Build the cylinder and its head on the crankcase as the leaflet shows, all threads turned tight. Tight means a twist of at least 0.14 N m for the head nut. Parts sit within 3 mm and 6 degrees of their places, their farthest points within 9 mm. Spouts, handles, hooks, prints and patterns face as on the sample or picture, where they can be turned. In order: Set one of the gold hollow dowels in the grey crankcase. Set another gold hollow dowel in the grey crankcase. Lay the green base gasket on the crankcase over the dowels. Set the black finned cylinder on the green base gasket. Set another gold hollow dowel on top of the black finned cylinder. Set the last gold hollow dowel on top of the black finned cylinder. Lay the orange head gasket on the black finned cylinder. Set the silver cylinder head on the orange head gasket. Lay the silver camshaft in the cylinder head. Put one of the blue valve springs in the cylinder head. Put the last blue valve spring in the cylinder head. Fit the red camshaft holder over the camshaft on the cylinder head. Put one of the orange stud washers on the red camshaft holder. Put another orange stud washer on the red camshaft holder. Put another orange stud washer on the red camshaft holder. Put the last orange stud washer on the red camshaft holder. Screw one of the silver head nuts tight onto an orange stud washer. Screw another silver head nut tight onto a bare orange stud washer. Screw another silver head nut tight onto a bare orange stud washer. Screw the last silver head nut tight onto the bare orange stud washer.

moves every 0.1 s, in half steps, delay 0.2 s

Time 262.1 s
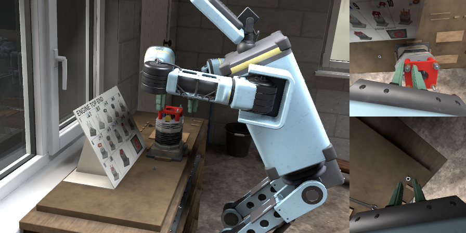C517 R537648758501600501580499560025e610572753 L493611633499600500536501593022e491561556

L500500500500390500500
L501500498500394500500
L500500500499410502500
L500500500499434502500
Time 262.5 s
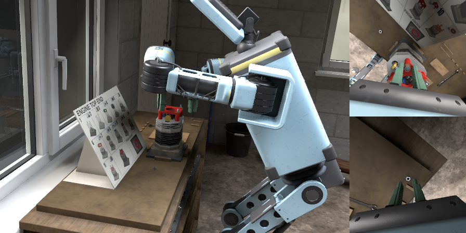C517 R537648758501600501580499560025e610572753 L493611633500600500456500590022e491561556

L500500500500462500500
hold
hold
L500500500500500500478
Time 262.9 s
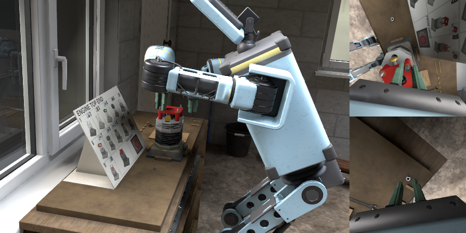C517 R537648758501600501580499560025e610572753 L493611633499600499423500564022e491560556

hold
hold
hold
hold
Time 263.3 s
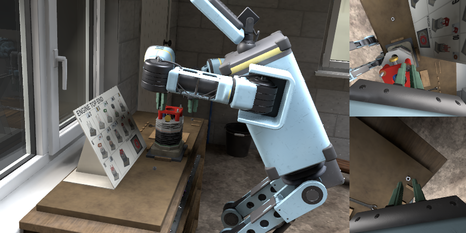C517 R537648758501600501580499560025e610572753 L493611633499600499423500564012e491560556

hold
L499500502500548500500
L499500502500594500500e500500500
L499500502501610498500
L499500502499610498500
L500500500500610500500
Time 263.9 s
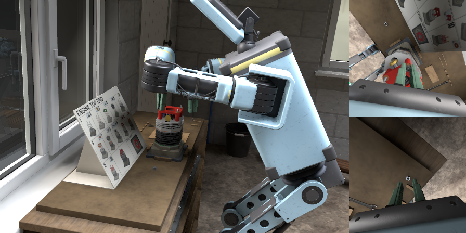C517 R537648758501600501580499560025e610572753 L493611633499600500449500586012e491560556

L500500500500610500500
L500500500500610500500
L499500502498610499500
L499500502498610499500
